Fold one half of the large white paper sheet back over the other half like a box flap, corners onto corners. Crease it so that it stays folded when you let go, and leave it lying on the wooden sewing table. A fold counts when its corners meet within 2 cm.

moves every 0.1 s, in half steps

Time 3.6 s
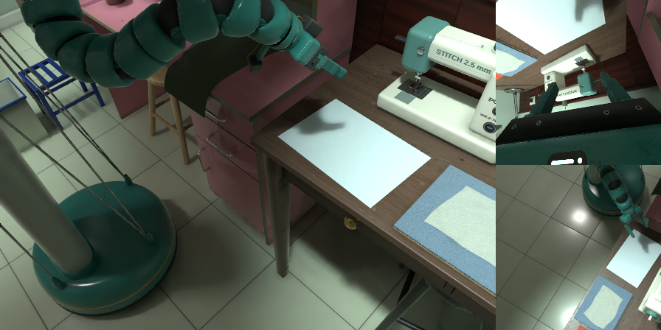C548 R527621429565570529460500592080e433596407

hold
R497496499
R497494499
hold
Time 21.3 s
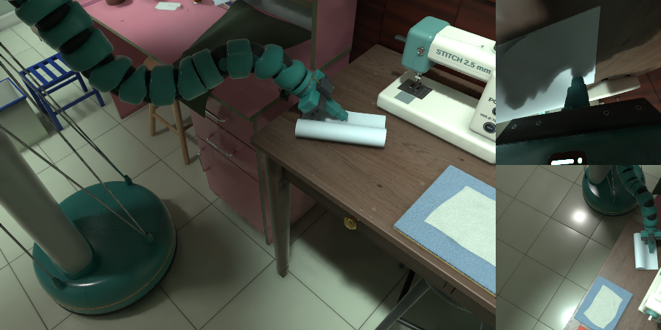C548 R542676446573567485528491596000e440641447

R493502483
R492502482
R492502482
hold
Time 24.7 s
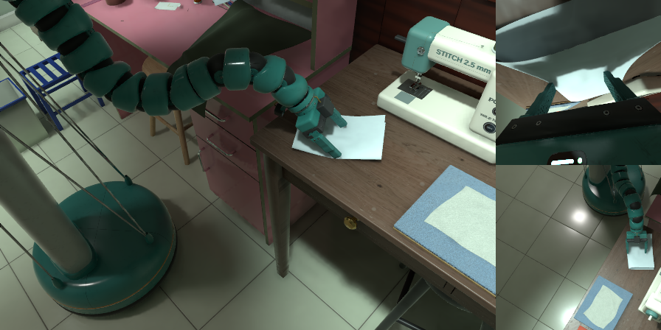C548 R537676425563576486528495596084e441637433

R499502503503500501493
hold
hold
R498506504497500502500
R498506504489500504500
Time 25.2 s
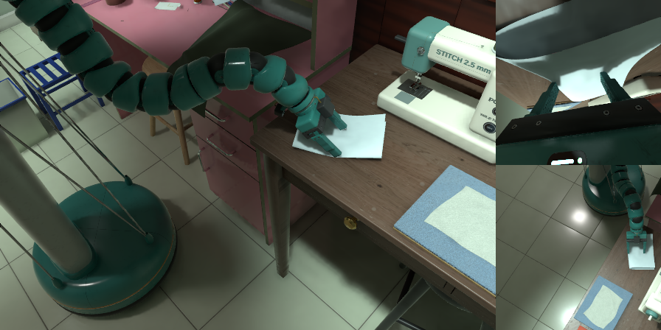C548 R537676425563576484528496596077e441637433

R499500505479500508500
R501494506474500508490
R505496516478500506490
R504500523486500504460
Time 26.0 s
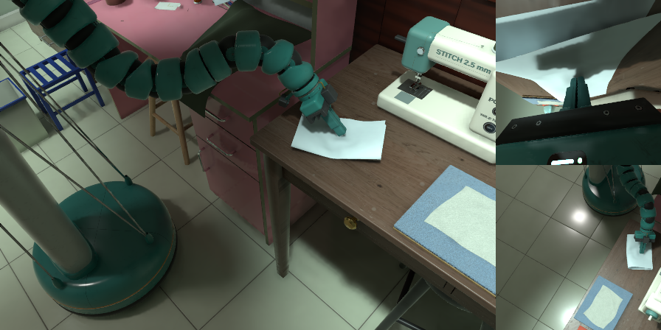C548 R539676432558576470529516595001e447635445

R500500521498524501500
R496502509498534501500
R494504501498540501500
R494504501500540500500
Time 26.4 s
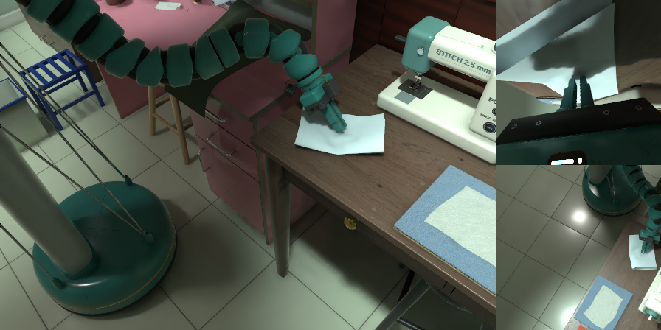C548 R539676436549575456550517585000e452632456

R495500499500540500500
R494500497499540503500
R494500497498542501500
R491500501500538500500
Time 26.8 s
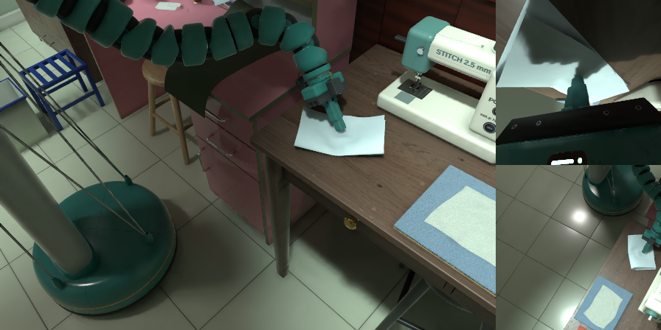C548 R538676435536575445569517570000e461626467

R493500500500524500500
R496500500
hold
hold
hold
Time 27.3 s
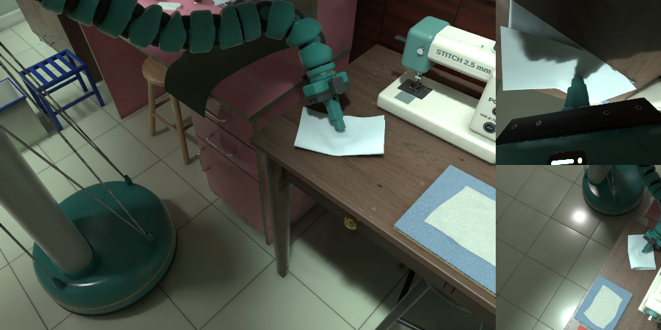C548 R538676435528575441579517559000e464622470

R496502498504500495527
R494504497508500491540
R485502490508500491540
R479502487506500494540
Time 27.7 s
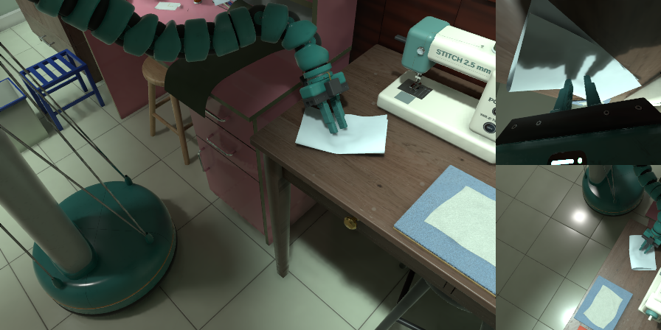C548 R536676434532576444580510559033e460626466

R476504482503500498540
R473504481503500498540
R472506479503500498537
R473506481503500498500
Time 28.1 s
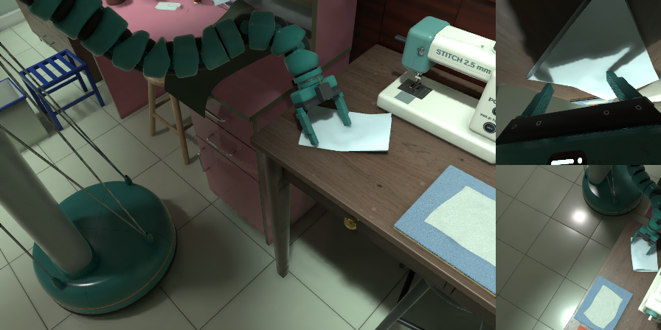C548 R531676431535576445580506560108e454631459

R473506481503500498500
R472506479503500498497
R479506484502500499500
R491506492502500499496
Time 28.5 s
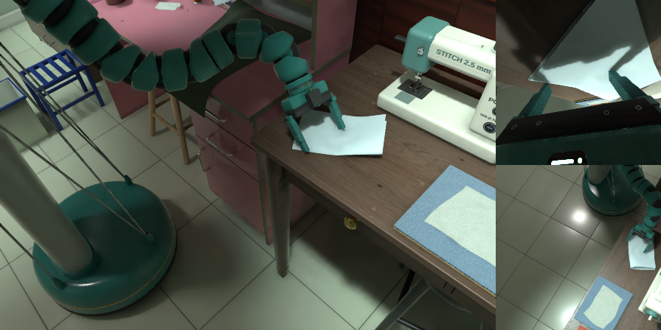C548 R527676427538576448580500560109e448635453

R496506498502500499509
R496504498
R497500499495500507500
R501494502490500515490
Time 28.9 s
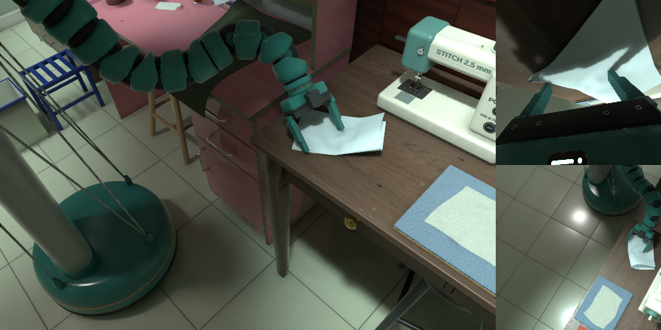C548 R527676427539576448580500560105e448634454

R508494507489500518490
R517496513490500515490
R520500519493500511460
R523504524495498507460
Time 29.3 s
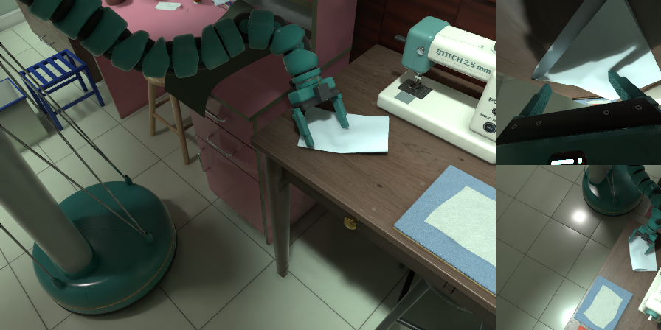C548 R530675429531576442580513559107e455629460

R525508523495498507460
R525510523
R523512519497494506460
R518510515497486506490
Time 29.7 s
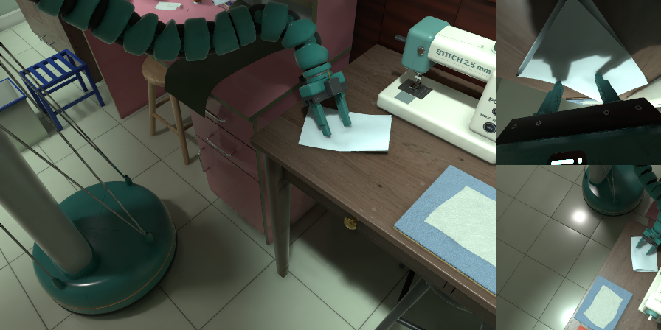C548 R536675434530575441578515560052e462624468

R509508508499476505490
R507508505499466503490
R503510501499460503490
R501510502500460504460
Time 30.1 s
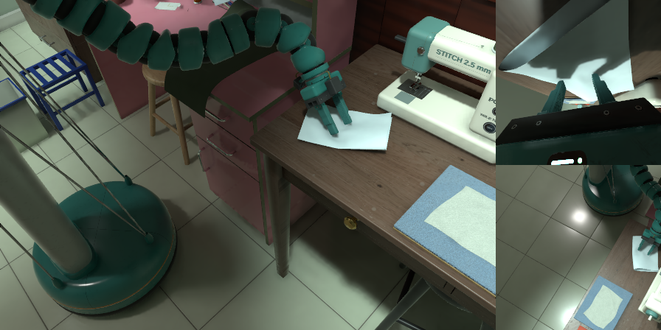C548 R539675436542575449563516576041e456629462

R499508498500460504460
R497508499500460504460
R499508498499460503460
R500508500499460503500
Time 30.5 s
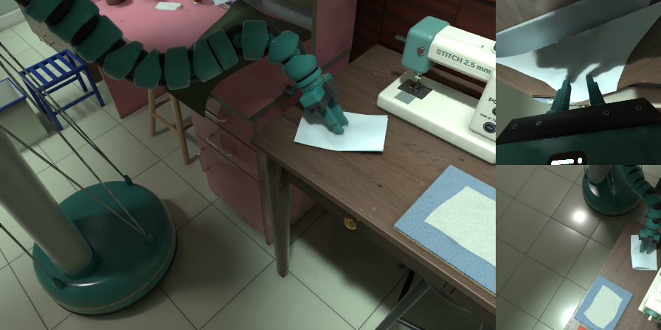C548 R539676436553575461543516589030e449634451

R500504500499462503500
R500500500499462503500
R501500502500460500500
R501500502500460500500
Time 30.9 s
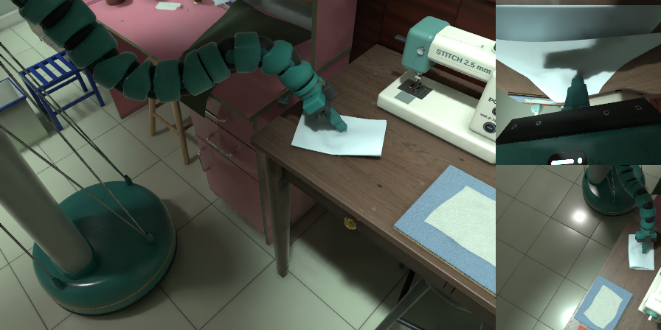C548 R540676436562575478513517598000e445635442

R500500500500460500500
R501500502500460500500
R501500502500460500500
R499500503500460500500
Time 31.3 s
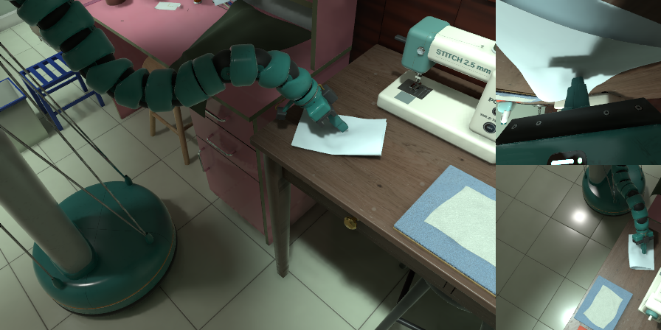C548 R540676436566575497485518597000e443635433

R499500503500460500500
R499500503500464500500
R499500503500476500500
hold
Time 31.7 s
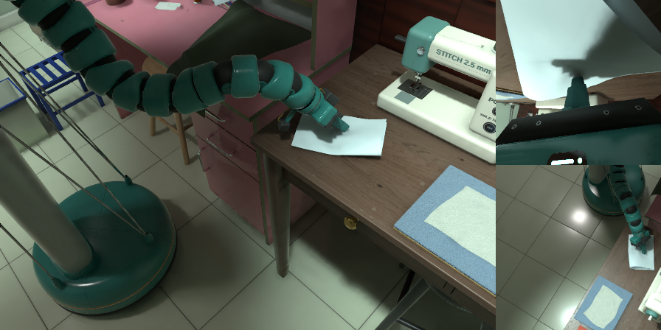C548 R541676437565575512462518591000e444634427

hold
hold
R497502499508502502528
R498504497515502505540
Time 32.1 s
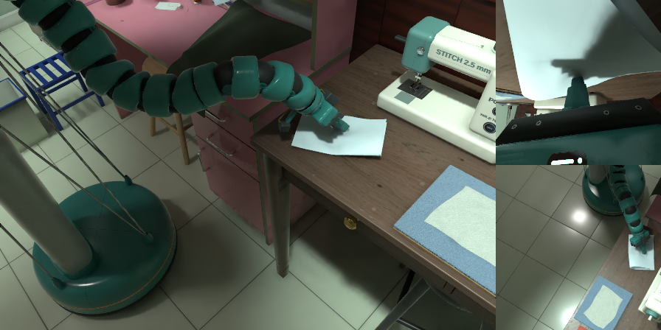C548 R541676437564575514462515591000e444634427

R502504487510502506540
R506502478505500504540
R507504473504500502540
R509506472504500502540
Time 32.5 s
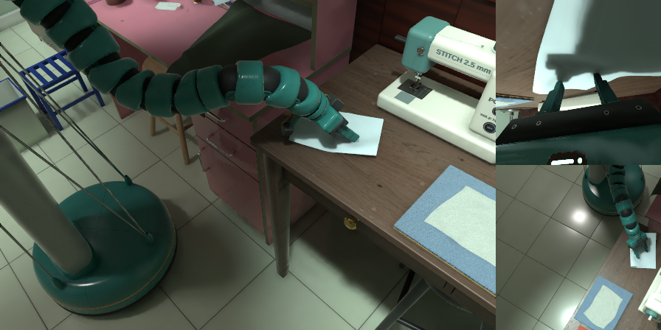C548 R543676432563576518463508592067e447632423

R509506472505498504540
R509508472505498504523
R509508472504500502500
R509506467501500502500
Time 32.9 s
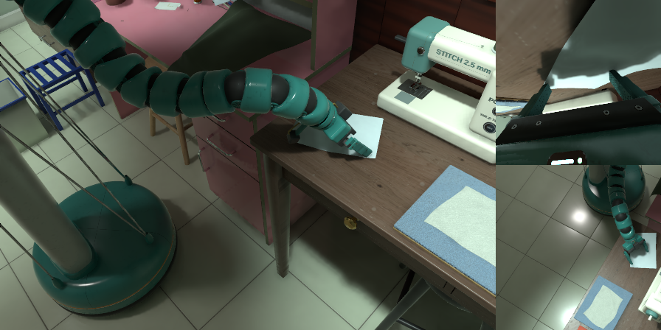C548 R545676427561576523462502592110e451629420

R504506479501500502500
R499506491501500502500
R498506497499500503500
R496506498499500503500
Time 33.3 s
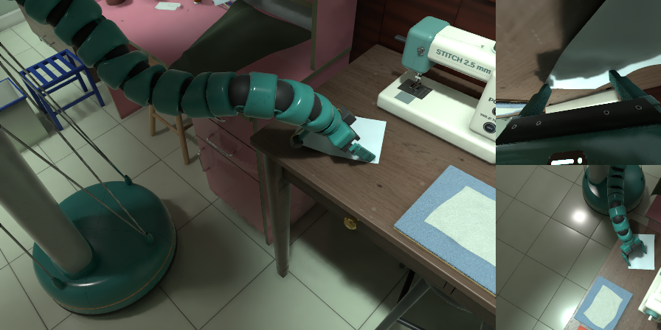C548 R546676424560576525462500592109e453628418

hold
R496506498501500502500
hold
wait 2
R496478498501502502500
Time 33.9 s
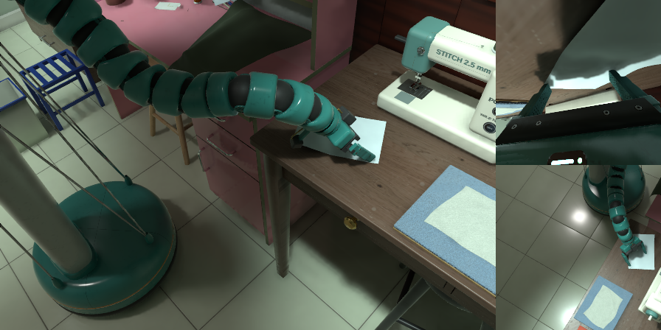C548 R546676424560576525462500592109e453628418

R494450497501506502500
R487428498501514497500
R477426500500522496500
R460432502500526496500
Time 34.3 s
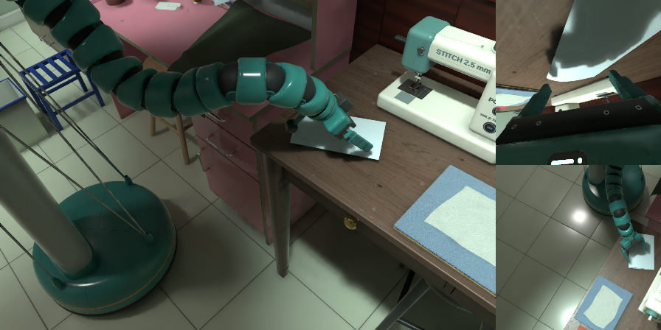C548 R543665423563576518471500596110e448626417

R448434507501528495500
R434444506501528495500
R426450508501526495500
R421460511501524495500
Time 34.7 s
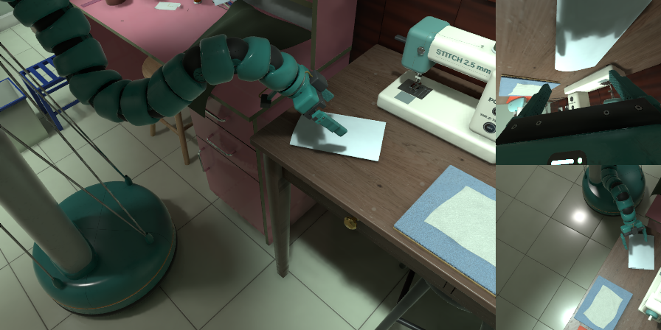C548 R530653425568573505492501600110e435627415

R424466509501522495500
R450484506
R483492503502504499500
hold
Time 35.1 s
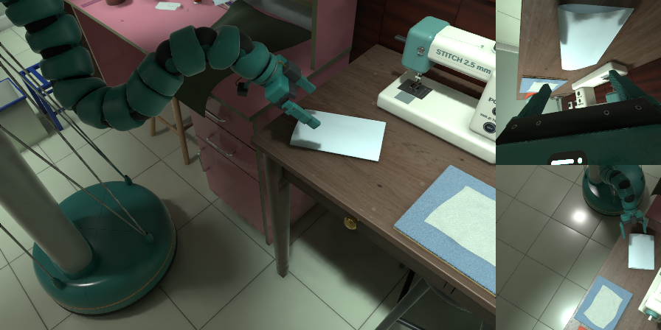C548 R520648426570571498503500600110e427628416

hold
hold
hold
hold
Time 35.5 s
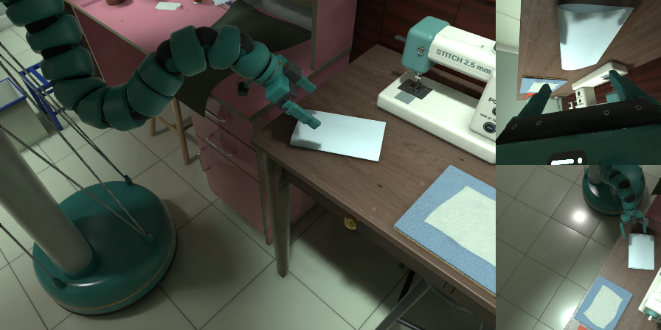C548 R520648426570571498503500600110e427628416

hold
hold
hold
hold
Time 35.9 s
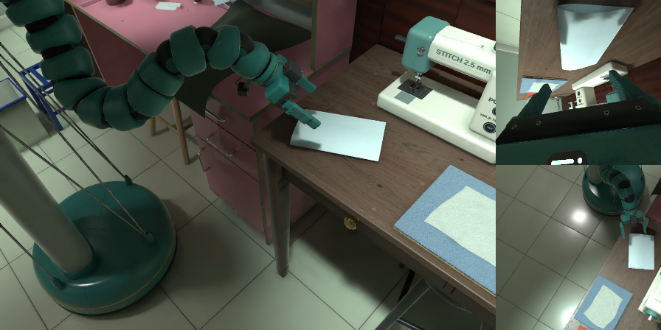C548 R520648426570571498502500600110e427628416

done
